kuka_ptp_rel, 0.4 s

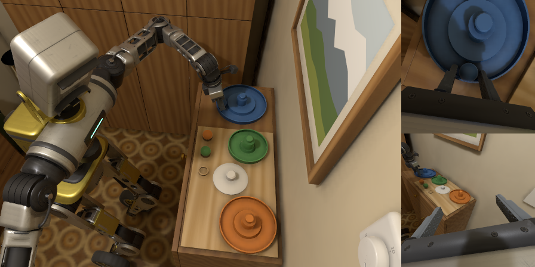R joints 10 60 52 110 117 -90 132, 352 -382 286, 66 71 -25, 73 -53 42, 110. L joints 70 79 -67 121 -107 87 62, 409 361 24, 28 11 -96, 36 -93 0, 44. Torso joints 383. Base. Camera 522 -406 881, -14 57 -81, 97 26 1

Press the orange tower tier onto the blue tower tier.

R: PTP_REL {A1 -0.18, A2 -0.38, A3 0.16, A4 0.15, A5 -0.15, A6 -0.13, A7 -0.16}
L: PTP_REL {A1 4.89, A2 0.13, A3 -2.22, A4 0.40, A5 1.92, A6 1.66, A7 -0.09}
SET_torso({t1 2.0})
